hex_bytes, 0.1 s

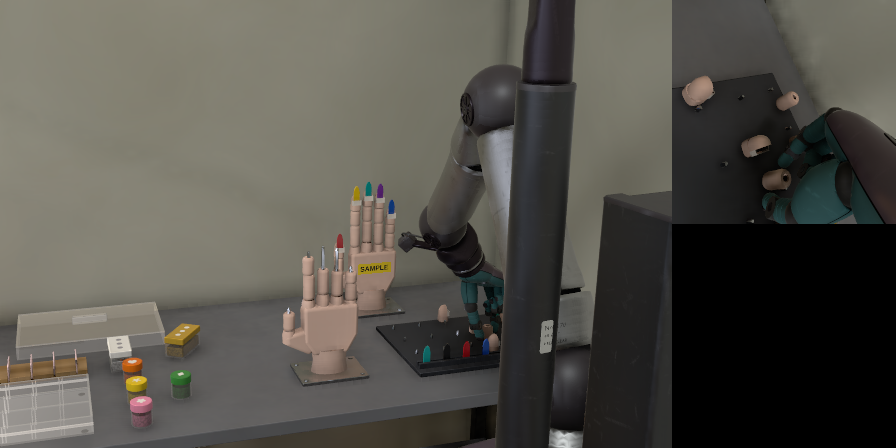R 266 585 1453, 13 98 -12, 68 0 74, 16, tips 15 25 124, 15 69 126, 6 44 74, -10 40 66, -21 39 60. Camera 616, 0 27 96, 100 -1 0

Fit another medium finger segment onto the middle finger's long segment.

800800800800800800E93800800800800800800800800800800800800800800800
